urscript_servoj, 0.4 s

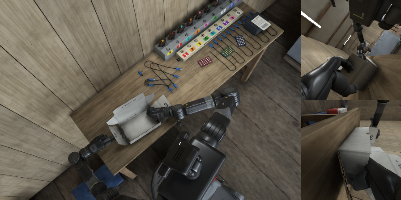R joints 5 62 -38 128 -2 -33 -8, 422 -230 26, 76 -26 -60, 35 94 4, 0, tips 12 39 123, 22 51 125, 7 51 124, -10 43 56, -22 41 51. L joints 54 20 -41 45 128 -98 -114, 496 75 82, -8 -78 -62, 44 53 -73, 44, tips 14 -18 125, 24 -77 126, 7 -76 125, -10 -40 66, -22 -39 59. Torso joints 283. Base. Camera 6 135 1484, 29 -26 -92, -81 -59 -9
servoj([0.0936, 1.0735, -0.6679, 2.2340, -0.0392, -0.5830, -0.1314]) # right
rq_move(255) # right
set_thumb([0.012, 0.039, 0.123]) # right
set_index([0.022, 0.051, 0.125]) # right
set_middle([0.007, 0.051, 0.124]) # right
set_ring([-0.010, 0.043, 0.056]) # right
set_little([-0.022, 0.041, 0.051]) # right
servoj([0.9349, 0.3470, -0.7109, 0.7858, 2.2380, -1.7038, -1.9889]) # left
rq_move(139) # left
set_thumb([0.014, -0.018, 0.125]) # left
set_index([0.024, -0.077, 0.126]) # left
set_middle([0.007, -0.076, 0.125]) # left
set_ring([-0.010, -0.040, 0.066]) # left
set_little([-0.022, -0.039, 0.059]) # left
set_torso([0.283])
set_base([0.000, 0.000, 0.0000])

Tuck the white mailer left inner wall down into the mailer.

servoj([0.0701, 1.0524, -0.6670, 2.2081, -0.0780, -0.5743, -0.1285]) # right
rq_move(254) # right
set_thumb([0.021, 0.077, 0.102]) # right
set_index([0.018, 0.031, 0.115]) # right
set_middle([0.004, 0.035, 0.114]) # right
set_ring([-0.010, 0.042, 0.057]) # right
set_little([-0.021, 0.041, 0.052]) # right
servoj([0.8686, 0.3138, -0.7058, 0.9455, 2.2610, -1.5932, -1.9638]) # left
rq_move(137) # left
set_thumb([0.015, -0.017, 0.125]) # left
set_middle([0.006, -0.077, 0.126]) # left
set_little([-0.022, -0.040, 0.059]) # left
